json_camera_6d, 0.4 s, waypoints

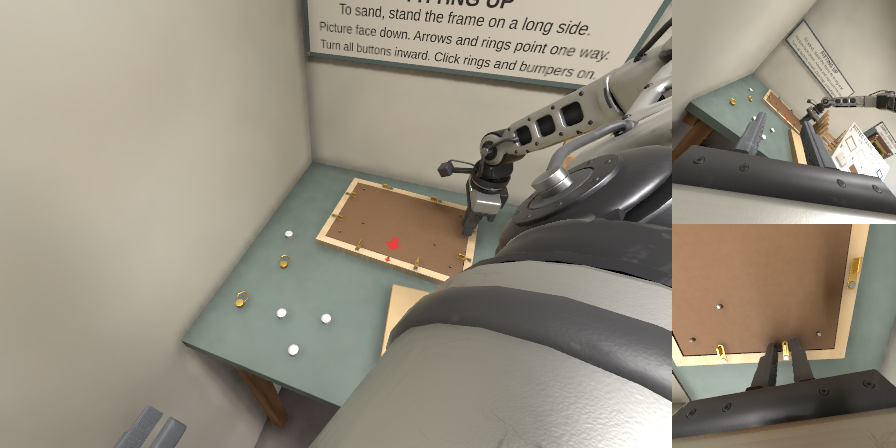R 303 5 699, 0 69 72, 23 -70 67, 19. L -191 218 327, 37 -67 65, 78 -16 -61, 49. Base. Head -47 46. Camera 538, 0 -70 -72
{"right": {"position": [0.303, 0.005, 0.699], "rotation": [-0.973, -0.166, 0.162, 0.232, -0.702, 0.674], "gripper": 0.019}, "left": {"position": [-0.191, 0.218, 0.327], "rotation": [-0.510, -0.729, -0.458, 0.775, -0.158, -0.612], "gripper": 0.049}, "base": [0.000, 0.000, 0.000], "head": [-0.825, 0.801]}

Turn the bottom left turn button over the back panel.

{"right": {"position": [0.302, -0.003, 0.692], "rotation": [-0.931, -0.264, 0.253, 0.366, -0.671, 0.645], "gripper": 0.019}, "left": {"position": [-0.191, 0.218, 0.327], "rotation": [-0.510, -0.729, -0.458, 0.775, -0.158, -0.612], "gripper": 0.049}, "base": [0.000, 0.000, 0.001], "head": [-0.819, 0.801]}
